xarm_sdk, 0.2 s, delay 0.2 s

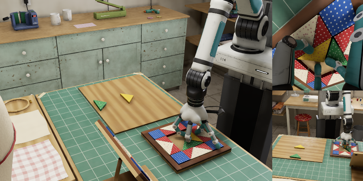R 505 51 27, 0 0 -100, 97 -23 0, 39, tips 0 -27 133, 109 -35 133, 15 22 133, -16 23 133, -109 -35 133. Base. Camera 1314 585 727, -61 -64 -47, -73 69 1
arm.set_servo_cartesian([505.3, 51.3, 27.3, 179.8, 0.1, 77.0])
arm.set_gripper_position(208)
arm.move_thumb(0.0, -27.4, 132.8)
arm.move_index(109.1, -35.1, 132.7)
arm.move_middle(15.4, 22.1, 132.7)
arm.move_ring(-15.7, 22.8, 132.6)
arm.move_little(-108.5, -35.4, 132.7)
base.move(0.0, 0.0, 0.0)

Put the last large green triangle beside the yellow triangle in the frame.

arm.set_servo_cartesian([508.7, 34.7, 54.6, 179.8, 0.2, 73.5])
arm.set_gripper_position(253)
arm.move_thumb(0.0, -31.4, 132.8)
arm.move_index(112.0, -36.6, 129.6)
arm.move_middle(18.4, 25.1, 132.7)
arm.move_ring(-18.7, 25.8, 132.6)
arm.move_little(-112.2, -36.8, 129.4)
base.move(0.1, 0.0, 0.0)
